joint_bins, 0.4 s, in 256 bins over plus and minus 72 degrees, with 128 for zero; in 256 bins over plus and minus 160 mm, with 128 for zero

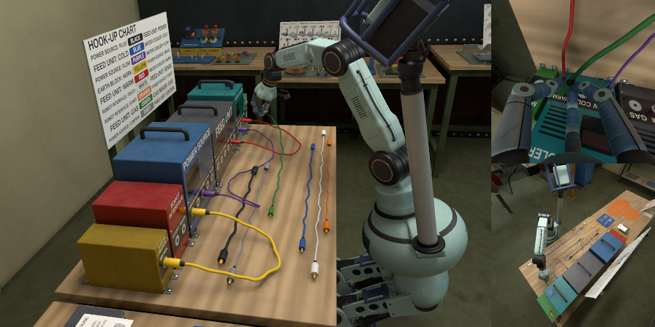R joints 44 16 82 16 49 -113, 476 -393 123, 34 -22 -92, 45 89 -5, 7, tips 0 -24 145, 5 2 146, -4 1 147. Torso joints 82. Base. Camera 200 1225 719, 19 -87 -46, -98 -18 -5

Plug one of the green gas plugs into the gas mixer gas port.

141 144 110 145 138 80 39 128 126 130 130 129 132 126 129 132 128 128 128 128
